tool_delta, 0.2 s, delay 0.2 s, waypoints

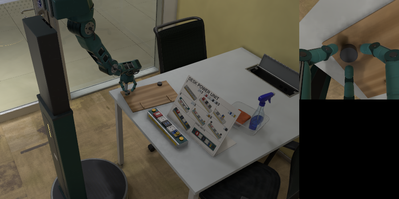R -121 1291 1729, 0 100 0, 81 0 -58, 48, tips 0 -32 152, 28 16 152, -28 16 152. Base. Camera 1323, 2 62 78, 100 -2 0

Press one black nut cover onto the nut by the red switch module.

R500500506501501501499t500501500i500501500m501500500 B500500500
